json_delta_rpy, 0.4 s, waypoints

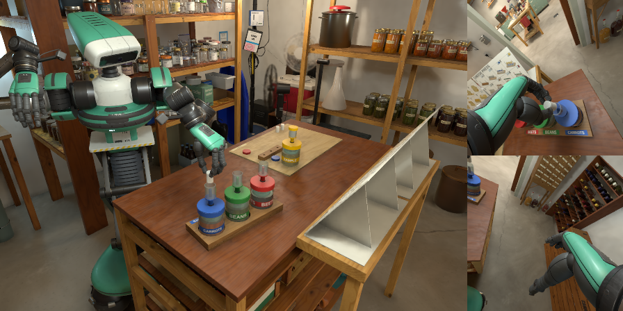R 376 -211 357, 0 0 -100, 100 0 0, 96, tips 15 -12 123, 21 106 124, 4 106 125, -13 107 122, -28 104 102. L 671 257 240, 1 -1 -100, -76 -65 0, 13, tips 15 -32 124, 24 -60 125, 6 -61 126, -10 -42 56, -22 -42 51. Base. Camera 1440 76 686, -85 28 -45, 31 95 0

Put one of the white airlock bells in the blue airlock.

{"right": {"position": {"x": -0.1, "y": 0.3, "z": 0.1}}, "left": {"position": {"x": -4.0, "y": 0.0, "z": -14.8}, "grip": 0.00, "thumb": {"thumb_x": 1.0, "thumb_y": -10.3, "thumb_z": -3.0}, "index": {"index_x": -1.1, "index_y": 5.6, "index_z": -1.8}, "middle": {"middle_x": -0.2, "middle_y": 5.6, "middle_z": -2.1}, "ring": {"ring_x": -0.2, "ring_y": -0.2, "ring_z": -0.1}, "little": {"little_x": 0.4, "little_y": 0.0, "little_z": -0.2}}, "base": {"forward": 0.1, "left": 0.0, "turn_left": 0.0}}
